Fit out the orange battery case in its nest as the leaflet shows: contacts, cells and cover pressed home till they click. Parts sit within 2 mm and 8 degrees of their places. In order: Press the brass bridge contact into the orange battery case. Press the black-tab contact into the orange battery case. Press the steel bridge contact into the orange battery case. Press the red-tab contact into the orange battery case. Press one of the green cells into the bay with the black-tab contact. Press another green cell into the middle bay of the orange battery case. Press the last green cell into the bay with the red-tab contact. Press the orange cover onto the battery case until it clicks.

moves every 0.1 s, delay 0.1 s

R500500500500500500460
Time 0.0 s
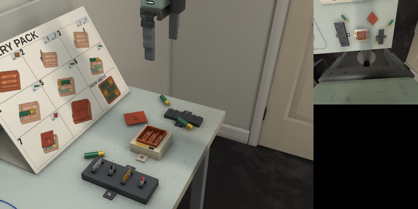C534 R505579420500600500545500589110e581510372

R498503497500503500460
R496508492500509500460
R492517484500518500460
R487527475500527500460
R482536468500533500479
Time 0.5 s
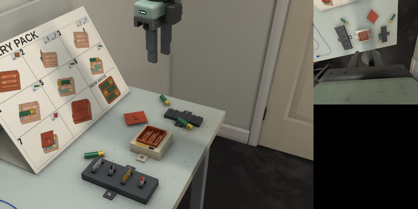C534 R502586413500600500567500574029e579511370

R481540463500535500500
R480542461500536500500
R480542462500536500500
R480544463500536500500
R482545465500536501500
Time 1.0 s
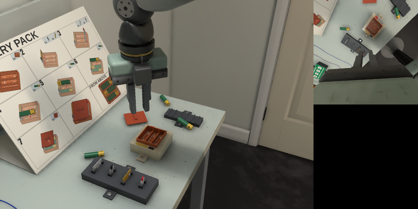C534 R490609393501600500599499516018e568515363

R485543470500536501500
R489539478500536500500
R492533486500530500500
R496525493500521501500
R499516498500513501500
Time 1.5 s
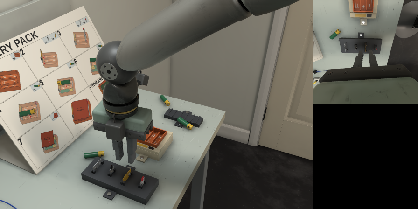C534 R485629382500600500591500459018e557523356

R500509499
R500505500
hold
hold
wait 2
R500504500
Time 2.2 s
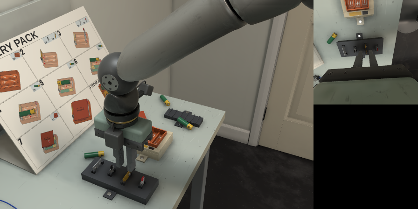C534 R485632382500600500589500455018e556523356

R500508501
R500511501
R500511500
R500510500
R500508500
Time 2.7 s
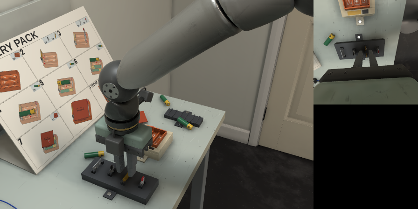C534 R485637382500600500589500455018e554526357

R500505500
hold
R500501500
R500501500500500500482
hold
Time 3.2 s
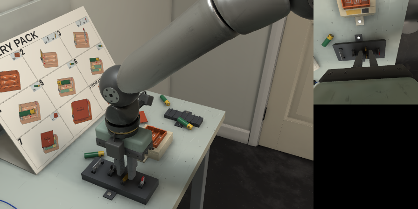C534 R485639382500600500589500455004e553526357

hold
hold
hold
hold
R500493500
R500487501500499500500
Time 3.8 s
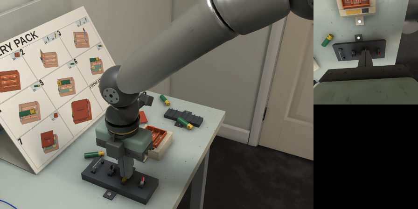C534 R485639382500600500589500455000e553526357

R502485507500494500500
R505487515500487500500
R506490520500476500500
R507494523500466500500
R507496524500461500500
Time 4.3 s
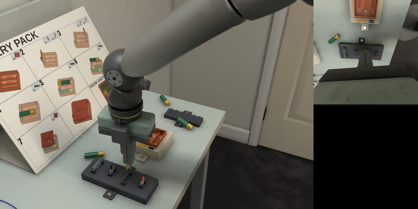C534 R487632388500600500597500475000e557523360

R508496524500460500500
R508497524500460500500
R508498525500460499500
R507498525500459499500
R507499523500460500500
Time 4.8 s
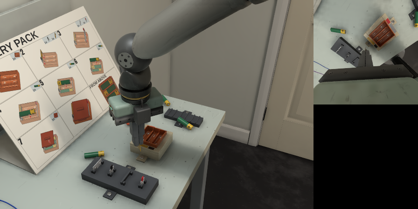C534 R491630403500600500584500554000e561522374

R507502520500465500500
R505504516500471500500
R502506509500482500500
R501506503500493500500
R500505500
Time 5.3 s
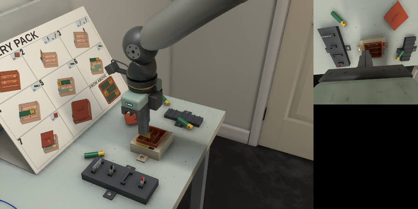C534 R494631411500600500547500588000e563523381

R500504500
hold
hold
hold
R500502500500499501500
R499504499
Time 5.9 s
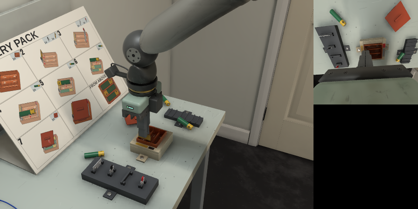C534 R494633411500600500546500589000e563524381

R499503499
R498502499
R499504500
R500506500
R500506500
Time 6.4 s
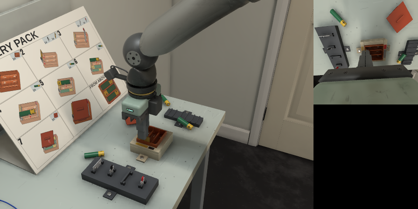C534 R493635410499600500545500589000e562524381

R500505500
hold
hold
hold
R500500500500500500522
hold
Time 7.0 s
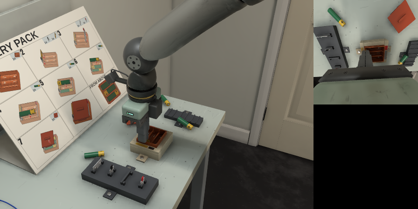C534 R493637410500600500545500589000e561525382

hold
hold
R500498499
R499494497
R497494494
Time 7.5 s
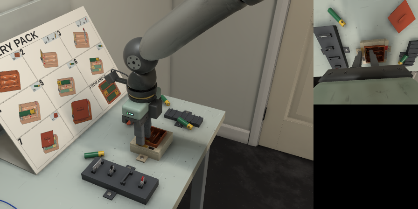C534 R493636410500600500545500589022e561525381

R495498491
R496503491
R498507495
R500509500
R500509501
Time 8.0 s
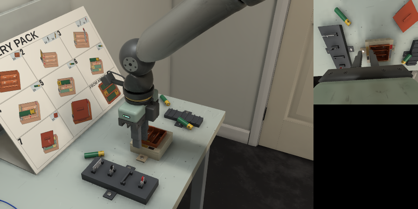C534 R492636407499600500545500589022e560525380

R500510500
R500510500
hold
hold
R501503500
R500497499
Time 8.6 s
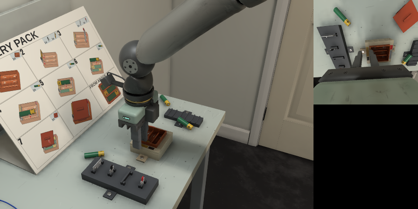C534 R492637407500600501545499589022e560525380

R495491493
R487485484
R479485473500500500500
R474487466
R475491467
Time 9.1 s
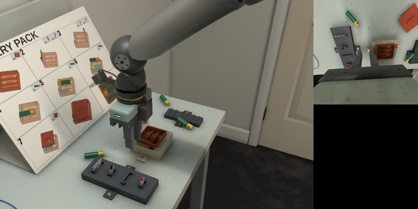C534 R486632400500600500545500589022e559524376

R479495473
R485501480
R490505487
R495505494
R498505498
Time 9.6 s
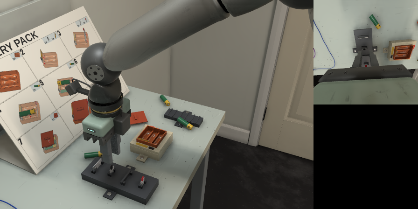C534 R476630387500600500545500589022e553528371

R500503500
hold
hold
hold
R500508500
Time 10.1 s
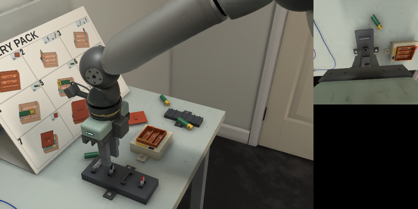C534 R476631387500600500545500589022e553528371

R500515500
R500514500
R500508500
R500504500
hold
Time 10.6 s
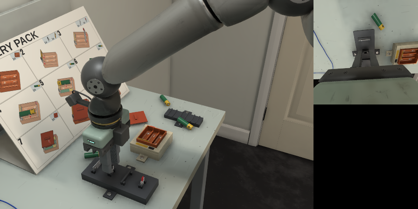C534 R476637387500600500545500589022e551530371

hold
R500500500500500500478
hold
hold
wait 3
R500494500
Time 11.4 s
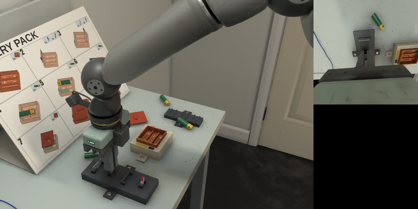C534 R476637387500600500545500589007e551530371

R501488501500499500500
R506485506500494500500
R511487511500487500500
R516490515500476499500
R519493517501466499500
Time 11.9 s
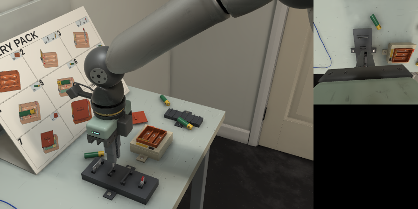C534 R478631389500600500536500593007e555527373

R521495518500461499500
R521497518500460499500
R520498519500460499500
R520498518500460500500
R520498519500459500500
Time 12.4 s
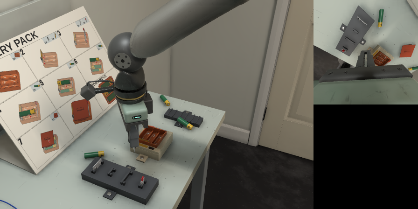C534 R489629399501600501466500594007e564523381

R520499518501460499500
R517501515501464499500
R513503511500471499500
R507506506500483499500
R501507502500493500500
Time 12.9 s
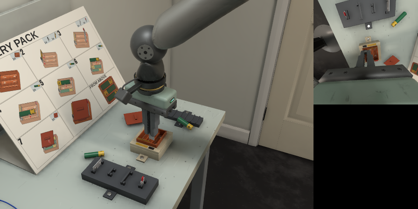C534 R499629407501600502414500551007e572520388

R500506500
R500504500
hold
hold
hold
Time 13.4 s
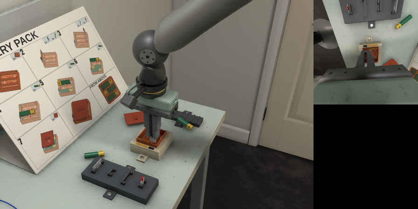C534 R500631408501600502411500545007e571521389

R500502499
R500504499
R500503499
R500502499
R500504499
R500506500
